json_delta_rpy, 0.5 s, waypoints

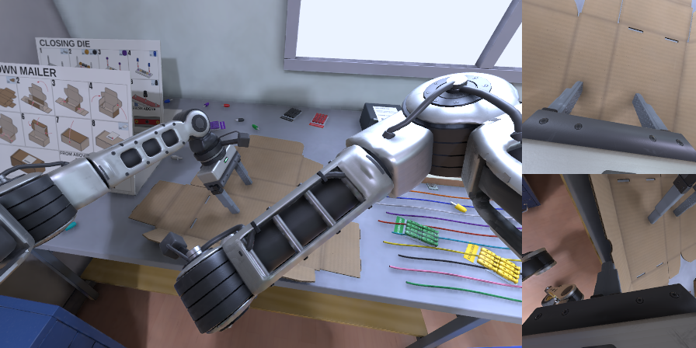R 315 58 45, 49 3 -87, 85 -24 47, 0. L 526 72 18, -11 -46 -88, -97 23 0, 90. Base. Head 2 43. Camera 120 4 467, 73 3 -68, 4 -100 0

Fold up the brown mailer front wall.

{"right": {"position": {"x": 68.2, "y": -15.4, "z": 19.0}, "rotation": {"roll": -0.5, "pitch": 7.4, "yaw": -0.3}}, "left": {"position": {"x": -1.3, "y": -0.7, "z": -11.0}, "rotation": {"roll": 0.4, "pitch": 0.1, "yaw": -0.2}}, "base": {"forward": -0.1, "left": 0.0, "turn_left": 0.0}}
